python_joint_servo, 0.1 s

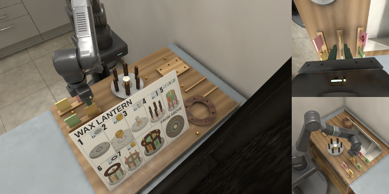R joints 27 36 83 0 60 -116, 481 -284 142, 0 1 -100, 100 -2 0, 22. Torso joints 462. Base. Camera 944 -339 760, -44 35 -83, 61 79 1
arm.servo_j([0.465, 0.635, 1.456, 0.005, 1.052, -2.019])
arm.gripper.move(0.022)
torso.move(0.462)
base.move(0.000, 0.000, 0.000)

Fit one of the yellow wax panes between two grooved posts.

arm.servo_j([0.469, 0.661, 1.460, 0.003, 1.025, -2.046])
